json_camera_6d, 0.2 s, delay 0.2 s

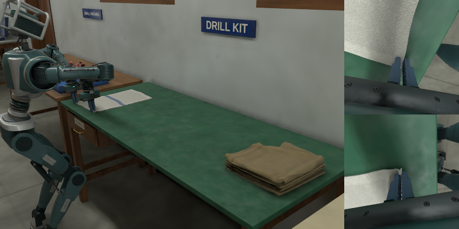R -487 -29 2135, 9 92 39, -79 30 -53, 4. L -639 -88 2308, 9 92 39, -76 32 -57, 7. Base. Camera 1519, -4 -94 -35
{"right": {"position": [-0.487, -0.029, 2.135], "rotation": [0.607, 0.258, -0.751, -0.789, 0.302, -0.535], "gripper": 0.004}, "left": {"position": [-0.639, -0.088, 2.308], "rotation": [0.649, 0.239, -0.723, -0.755, 0.317, -0.573], "gripper": 0.007}, "base": [0.000, 0.000, 0.000]}

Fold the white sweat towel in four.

{"right": {"position": [-0.486, -0.030, 2.134], "rotation": [0.603, 0.257, -0.755, -0.793, 0.294, -0.534], "gripper": 0.000}, "left": {"position": [-0.640, -0.090, 2.308], "rotation": [0.655, 0.239, -0.716, -0.751, 0.312, -0.583], "gripper": 0.004}, "base": [0.000, 0.000, 0.000]}
